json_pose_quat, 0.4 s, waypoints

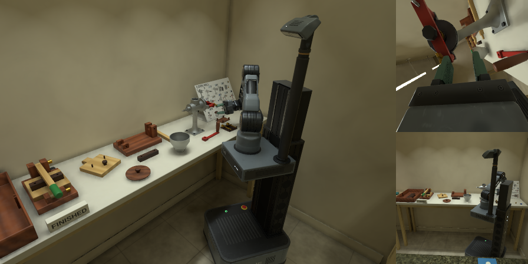R 94 -407 153, 99 -2 -14, -13 23 -96, 42. Base. Camera 674 1051 745, -25 -86 -44, -96 28 2
{"arm": {"position": [0.094, -0.407, 0.153], "rotation": [0.508, -0.463, 0.597, -0.414], "gripper": 0.042}, "base": [0.000, 0.000, 0.000]}

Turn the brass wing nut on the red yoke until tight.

{"arm": {"position": [0.096, -0.408, 0.178], "rotation": [0.509, -0.464, 0.596, -0.413]}}
